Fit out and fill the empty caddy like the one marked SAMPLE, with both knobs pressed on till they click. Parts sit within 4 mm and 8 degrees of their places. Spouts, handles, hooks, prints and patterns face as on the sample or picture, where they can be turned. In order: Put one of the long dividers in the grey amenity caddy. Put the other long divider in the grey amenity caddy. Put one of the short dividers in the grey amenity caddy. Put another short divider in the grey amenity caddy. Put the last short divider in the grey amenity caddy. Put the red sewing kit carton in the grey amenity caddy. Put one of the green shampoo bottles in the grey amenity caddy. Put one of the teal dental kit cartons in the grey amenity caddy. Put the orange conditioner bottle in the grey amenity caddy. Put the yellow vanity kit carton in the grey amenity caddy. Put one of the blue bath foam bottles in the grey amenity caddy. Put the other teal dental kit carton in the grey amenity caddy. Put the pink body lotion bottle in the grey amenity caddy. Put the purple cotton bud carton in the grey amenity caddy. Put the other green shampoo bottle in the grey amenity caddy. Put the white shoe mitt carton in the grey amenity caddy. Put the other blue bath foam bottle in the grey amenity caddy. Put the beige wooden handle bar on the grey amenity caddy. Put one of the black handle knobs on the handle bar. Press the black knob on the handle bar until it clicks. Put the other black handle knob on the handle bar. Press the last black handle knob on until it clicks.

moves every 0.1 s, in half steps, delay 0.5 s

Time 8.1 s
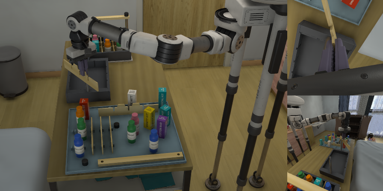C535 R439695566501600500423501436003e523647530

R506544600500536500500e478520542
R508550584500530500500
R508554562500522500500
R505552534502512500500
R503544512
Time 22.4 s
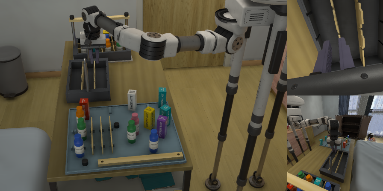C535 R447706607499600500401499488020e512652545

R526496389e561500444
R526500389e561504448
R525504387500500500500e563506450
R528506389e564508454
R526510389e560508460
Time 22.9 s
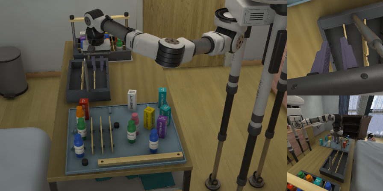C535 R455700579499600500401500488020e526649525

R526514389500498500500e555508467
R526516389
R526526393
R524536397e542520478
R520550412
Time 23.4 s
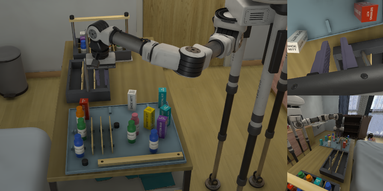C535 R462700550500600500401500487020e543650512

R514560438
R507560467
R503552488
R500534496
R500516500
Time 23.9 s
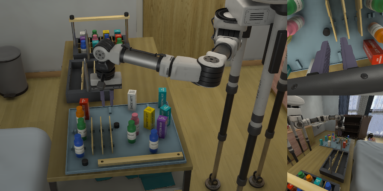C535 R469706522500600500401500486020e557654504

hold
hold
hold
R500510500500498500500e500498500
R500520500500498498500
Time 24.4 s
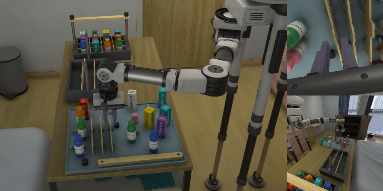C535 R472719514500600500401500487020e561662502

R500528502
R500532502
R500528500
R500520498
R500512500
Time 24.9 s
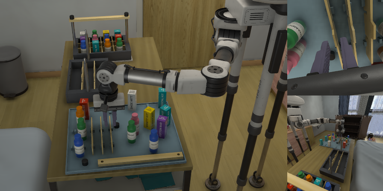C535 R472721514500600500401500486020e561662502

hold
hold
R500498500500500500480
hold
hold
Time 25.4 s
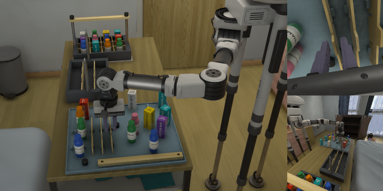C535 R471728514501600500401501486020e560665503

hold
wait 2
R500498500
R500480500
R500458502
R499438512500496500500e498462502
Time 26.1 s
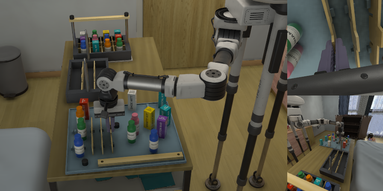C535 R472728514501600500401501486004e560666503

R499428530500490500500
R494432561500478500500
R492446589500470500500
R490466607500464500500e462472518
R490478609500462500500e458476520
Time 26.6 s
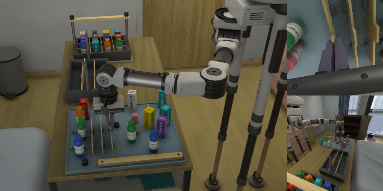C535 R471722514501600500401501485003e560664503

R489482612500460500500e452482525
R488488610500460500500e449486529
R486488606500460500500e445486533
R483488600502460500500e447484535
R479488592502460500500
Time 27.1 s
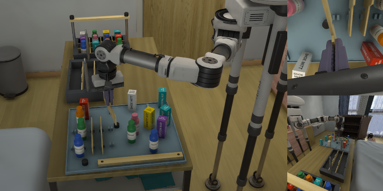C535 R469708534500600499407500462003e555655505

R476490583500460500500
R471492573500460502500
R468492565500460502500
R463492558500460500500e454490545
R461494554500462500500e456488546
